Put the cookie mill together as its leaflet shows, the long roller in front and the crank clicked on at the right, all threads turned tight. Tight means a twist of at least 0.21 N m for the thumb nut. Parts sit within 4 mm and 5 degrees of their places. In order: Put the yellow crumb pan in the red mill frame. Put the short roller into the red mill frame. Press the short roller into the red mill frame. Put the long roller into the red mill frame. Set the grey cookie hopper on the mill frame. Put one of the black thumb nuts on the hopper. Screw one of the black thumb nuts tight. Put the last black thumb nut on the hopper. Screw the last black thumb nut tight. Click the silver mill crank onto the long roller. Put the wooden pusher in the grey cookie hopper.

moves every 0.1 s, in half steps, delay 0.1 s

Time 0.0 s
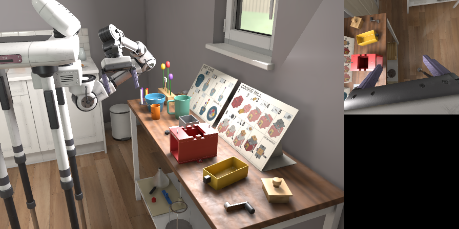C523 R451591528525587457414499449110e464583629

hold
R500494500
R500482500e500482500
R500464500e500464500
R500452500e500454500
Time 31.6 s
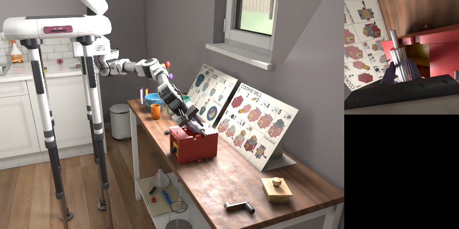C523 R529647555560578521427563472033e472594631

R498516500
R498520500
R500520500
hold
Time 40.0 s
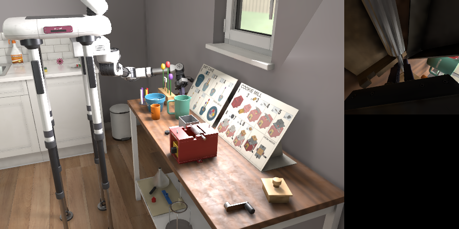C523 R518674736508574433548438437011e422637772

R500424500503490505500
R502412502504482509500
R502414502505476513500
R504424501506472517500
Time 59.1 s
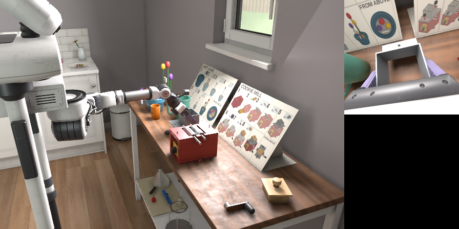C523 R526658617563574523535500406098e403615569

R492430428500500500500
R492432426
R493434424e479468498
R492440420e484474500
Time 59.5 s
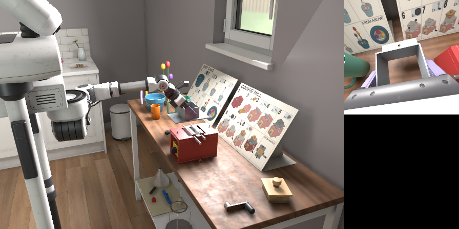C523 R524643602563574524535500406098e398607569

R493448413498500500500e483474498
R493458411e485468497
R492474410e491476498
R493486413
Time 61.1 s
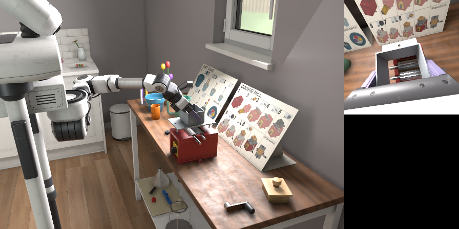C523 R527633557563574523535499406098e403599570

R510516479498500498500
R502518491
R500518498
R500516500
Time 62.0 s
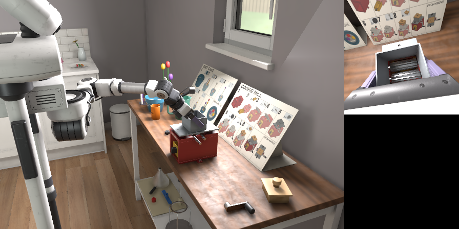C523 R528638555563574522535498406098e405602570

R500518500
R500514500
R500508502
hold
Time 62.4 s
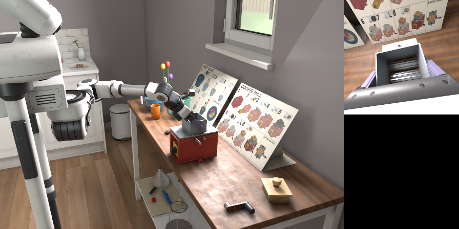C523 R528641555563574522535498406098e404604570

hold
R502504500500500500512
hold
R500504500498500500500
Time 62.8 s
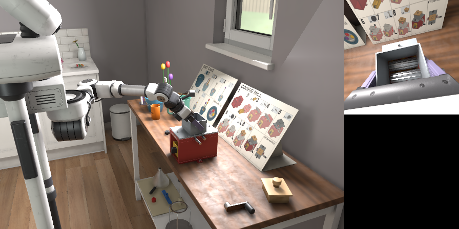C523 R528642555563574523535499406098e405604570

hold
hold
hold
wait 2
R500472500
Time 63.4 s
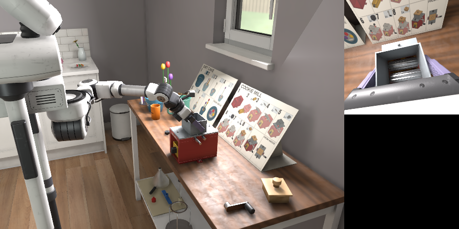C523 R528642555563574522535498406110e405604570

R500442500
R500418502
R497410505498498502500
R483434524490488508500
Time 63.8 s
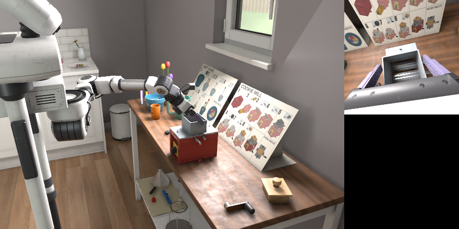C523 R528629555563574522536498407110e405596570

R469470546482480512500
R462498558479476515500
R462510558479474517460
R462516558479474517460
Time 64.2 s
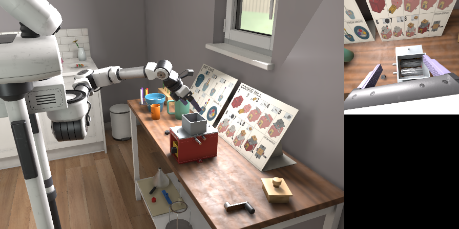C523 R522623563554581521547492412110e403593569

R462520558479474517460
R461524556479474517500
R461530556479474517460
R461536556481472516464
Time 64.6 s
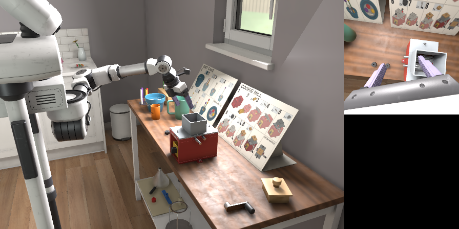C523 R513628577538591516566485427072e401593569

R462544558484472518500
R461554556484472520500
R461564556486472520500
R459572556486472520500
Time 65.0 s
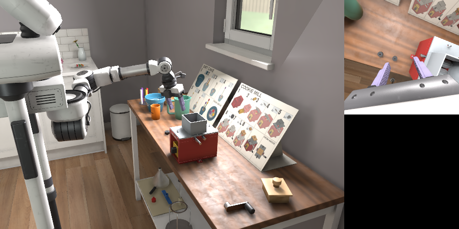C523 R505638589522597510582487444048e403595569

R461578556488472519500
R463578553490472519500
R466574551490474519500
R472558541491478514500
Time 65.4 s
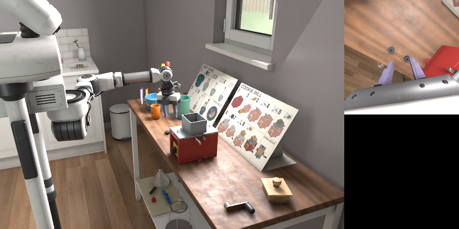C523 R496655601507600503593495463044e407600570

R480542529494484511500
R489522515
R495508505500498502500
hold
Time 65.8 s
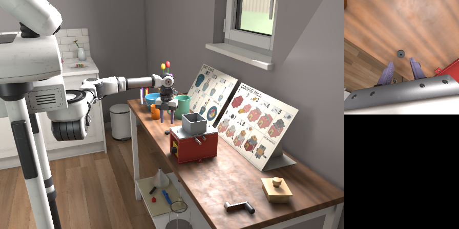C523 R493663606500600500596500472044e409602570

hold
R503524503
R503550505
R503560505
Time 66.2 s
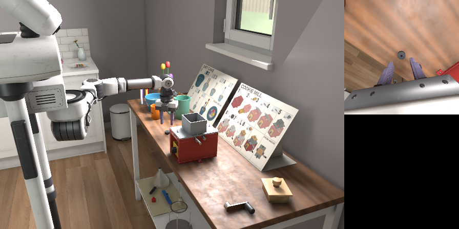C523 R493668607500600500596500472044e409605570

R501554504
R500544500
R500536500
R500522500
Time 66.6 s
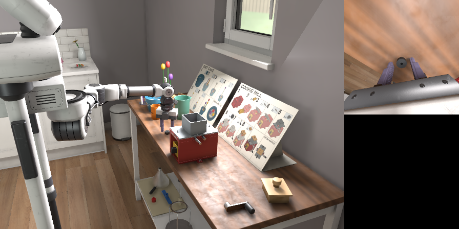C523 R493678607500600500596500472044e410610570

hold
hold
hold
R500500500500498500460
R500500500500498500460
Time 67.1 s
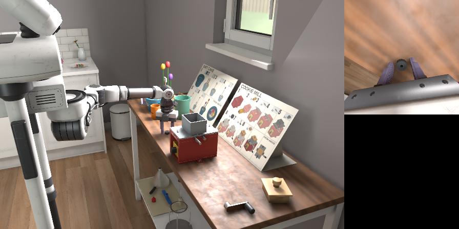C523 R493679607500600500596500472044e410610570

R500500500500500500460
hold
hold
R500500500500500500467
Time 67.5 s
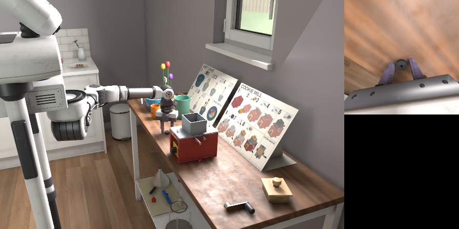C523 R493679607500600500596500473027e410610570

hold
hold
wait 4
R502472500
R505444495500498500500
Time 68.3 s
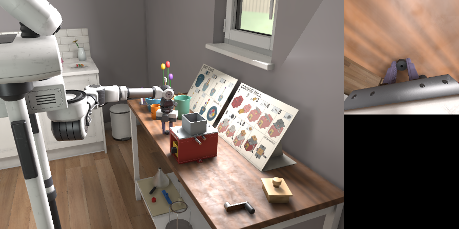C523 R493677607500600500596500473026e410609570

R515424484500490500500
R529420473500484500500
R544420459500476500500
R553426451498470500500
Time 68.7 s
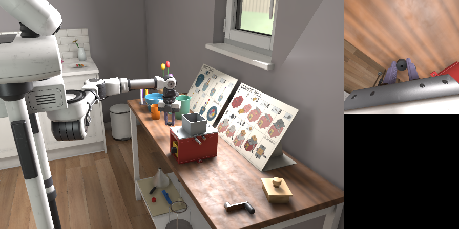C523 R499660602500600500599500484026e413601570

R558428446498468500500
R558428446498468500500
R560428446500468500500
R560428446500468500500
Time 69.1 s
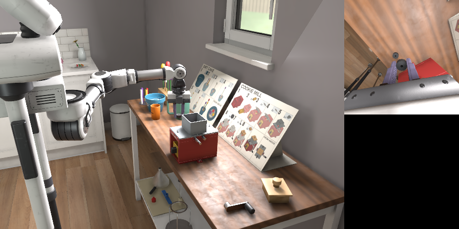C523 R511645590500600500600500508026e423592569

R558428446500466500500
R558428448500466500500e555466482
R560432446498466500500e561470478
R561438443498466500500e562470474
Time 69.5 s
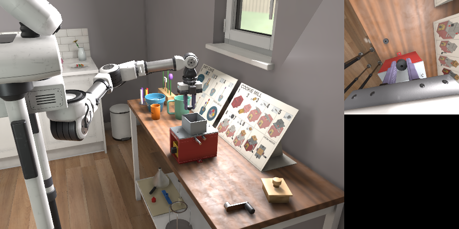C523 R524629578500600499594500533026e435585565

R565462441500466500500
R565490441500464500500
R560524446500466500500
R551546454500472500500
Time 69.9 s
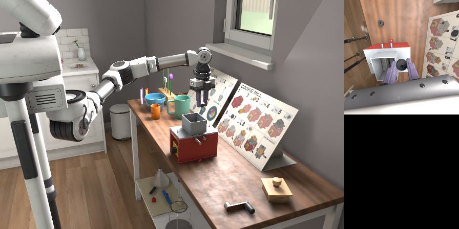C523 R537626566500600499583500556026e448582559

R538552467500480500500
R524546480500486498500
R510526492
hold
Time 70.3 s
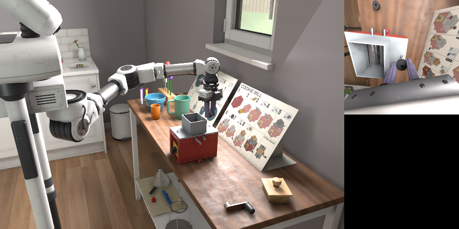C523 R543635561501600499576500565026e452586558

hold
R500500500
R500504500500500502500
R500520498
R500534498500498502500
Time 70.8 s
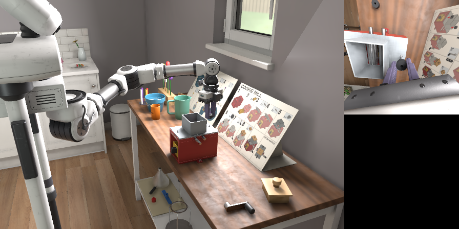C523 R543636561500600499576500565026e452587558

R500534498500498502500
R502524500
R500520500
R500518500
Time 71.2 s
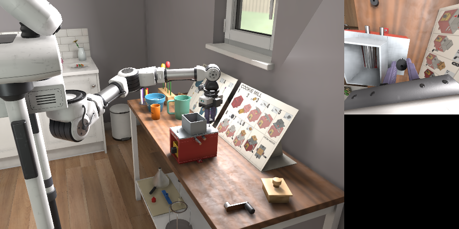C523 R543642561499600499575501566026e453589559

hold
R500510500
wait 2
R502508500
R504506499
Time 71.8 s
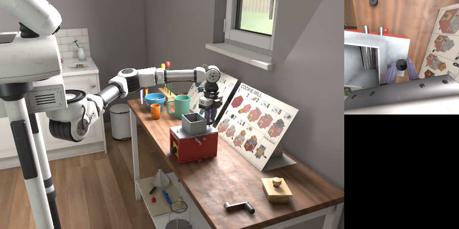C523 R543643560500600500575501566026e453590559

R503504497
R501504496
R497504497
R496504499500500500500
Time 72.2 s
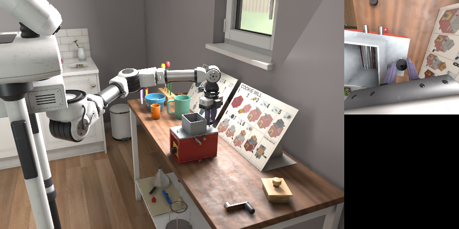C523 R543643560500600500575500566026e453589559

R496504501
R497504503
R497504503
R497504505
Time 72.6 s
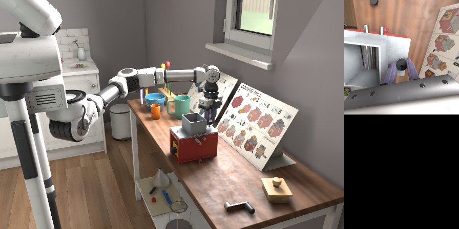C523 R543643560500600500575500566026e452589559

R499504506
hold
R503500505
R505500505
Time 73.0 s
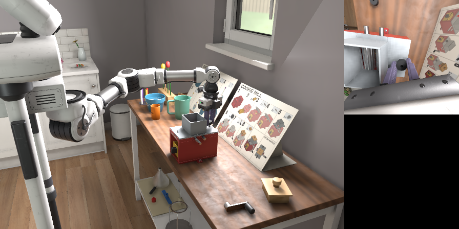C523 R543644561499600499576501566026e452590559

R507500503
R509500502
R508500500
hold
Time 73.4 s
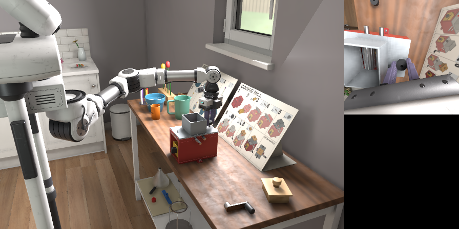C523 R543644560498600499575502566025e453590558

R504500499
hold
R502500502
R501500504
R501502504
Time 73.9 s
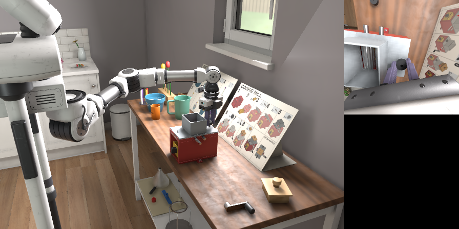C523 R543644560499600500575501566025e453590559

R500504502
R502504502
hold
hold
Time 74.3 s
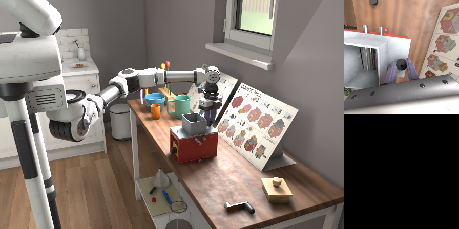C523 R543644560499600499575501566025e453590559

R502508500
R502514498502508500500
R502510498500544500500
R502506500498584500500
